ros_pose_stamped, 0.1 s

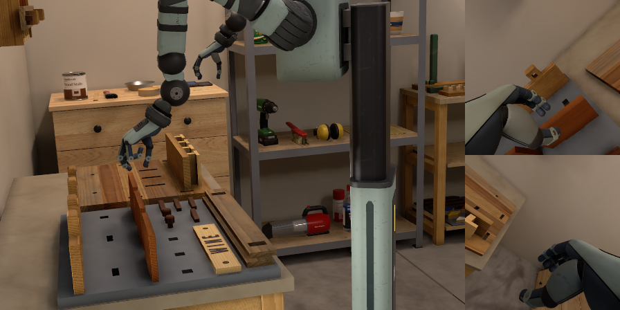R 468 -351 274, 1 0 -100, 98 18 1, 50, tips 13 8 105, 18 71 106, 3 71 105, -10 72 102. L 418 352 149, 8 -10 -99, -81 -58 0, 28, tips 13 -19 104, 20 -60 105, 5 -60 105, -8 -34 56. Base. Camera -288 1819 540, 29 -93 -23, -96 -29 -5
right_pose: {position: {x: 0.4676, y: -0.3511, z: 0.2739}, orientation: {x: 0.642, y: 0.767, z: 0.003, w: 0.001}}
right_gripper: {position: 0.0502}
right_thumb: {thumb_x: 0.0127, thumb_y: 0.0082, thumb_z: 0.1045}
right_index: {index_x: 0.0176, index_y: 0.0710, index_z: 0.1057}
right_middle: {middle_x: 0.0034, middle_y: 0.0710, middle_z: 0.1053}
right_ring: {ring_x: -0.0104, ring_y: 0.0715, ring_z: 0.1022}
left_pose: {position: {x: 0.4184, y: 0.3519, z: 0.1492}, orientation: {x: 0.888, y: -0.456, z: 0.059, w: 0.028}}
left_gripper: {position: 0.0282}
left_thumb: {thumb_x: 0.0125, thumb_y: -0.0191, thumb_z: 0.1044}
left_index: {index_x: 0.0197, index_y: -0.0598, index_z: 0.1055}
left_middle: {middle_x: 0.0055, middle_y: -0.0600, middle_z: 0.1055}
left_ring: {ring_x: -0.0083, ring_y: -0.0335, ring_z: 0.0556}
base: {forward: 0.0000, left: 0.0000, turn_left: 0.000}

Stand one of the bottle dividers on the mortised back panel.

right_pose: {position: {x: 0.4674, y: -0.3507, z: 0.2741}, orientation: {x: 0.642, y: 0.767, z: 0.003, w: 0.001}}
right_thumb: {thumb_x: 0.0128, thumb_y: 0.0081, thumb_z: 0.1045}
right_index: {index_x: 0.0176, index_y: 0.0709, index_z: 0.1057}
right_middle: {middle_x: 0.0034, middle_y: 0.0702, middle_z: 0.1053}
left_pose: {position: {x: 0.3940, y: 0.3998, z: 0.1467}, orientation: {x: 0.884, y: -0.464, z: 0.048, w: 0.021}}
left_thumb: {thumb_x: 0.0123, thumb_y: -0.0188, thumb_z: 0.1044}
left_index: {index_x: 0.0195, index_y: -0.0596, index_z: 0.1048}
left_middle: {middle_x: 0.0054, middle_y: -0.0600, middle_z: 0.1048}
left_ring: {ring_x: -0.0078, ring_y: -0.0335, ring_z: 0.0552}
base: {forward: -0.0001, left: -0.0001, turn_left: 0.000}
